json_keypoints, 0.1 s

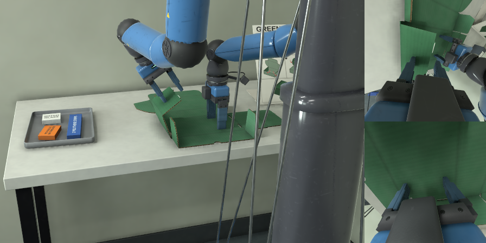R 427 29 15, 0 0 -100, 100 0 0, 88. L 424 179 123, 0 -52 -85, 0 -85 52, 50. Base. Camera -843 494 537, 90 -25 -36, -27 -96 0
{"right": {"points": [427.2, 29.2, 134.7, 373.1, 28.6, 14.7, 481.4, 29.0, 14.8]}, "left": {"points": [423.6, 242.2, 224.9, 424.1, 149.6, 141.0, 423.8, 209.0, 104.4]}, "base": [0.0, 0.0, 0.000]}

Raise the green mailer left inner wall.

{"right": {"points": [426.6, 28.6, 120.5, 372.5, 28.0, 0.6, 480.5, 28.1, 0.5]}, "left": {"points": [426.4, 210.0, 227.3, 426.9, 119.9, 140.7, 426.6, 180.5, 105.8]}, "base": [-0.1, 0.0, 0.000]}
